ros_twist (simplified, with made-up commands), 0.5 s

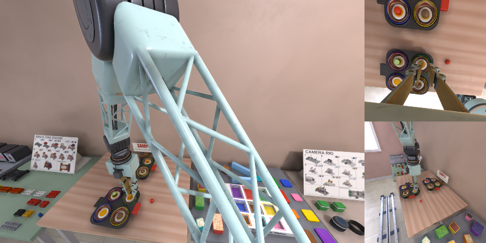R 481 558 948, 0 0 -100, -3 -100 0, 24. Base. Camera 71 221 1597, 89 11 -44, 12 -99 0

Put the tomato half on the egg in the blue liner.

twist: {linear: {x: 0.018, y: -0.151, z: -0.048}, angular: {x: 0.00, y: 0.00, z: 0.00}}
gripper: {position: 0.024}
cmd_vel: {linear: {x: 0.000, y: 0.000}, angular: {z: 0.000}}
